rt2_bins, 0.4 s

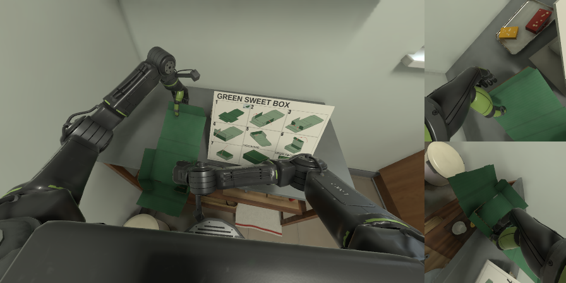R 320 111 871, 51 -17 -84, 2 98 -19, 0, tips 17 41 123, 20 52 125, 4 49 124, -12 46 121, -28 49 109. L 565 183 982, -34 8 -94, -93 15 34, 65, tips 15 -7 124, 21 -87 125, 4 -87 125, -13 -87 122, -28 -90 109. Base. Head 5 55. Camera 96 8 1434, 57 5 -82, 9 -100 0

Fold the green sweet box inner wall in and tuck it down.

0 124 128 129 125 104 127 255 128 128 128 127 127 127 128 126 127 128 128 128 128 128 128 112 126 139 132 143 127 84 128 128 128 128 128 128 128 128 128 128 128 128 128 128 128 128 128 128 128 128
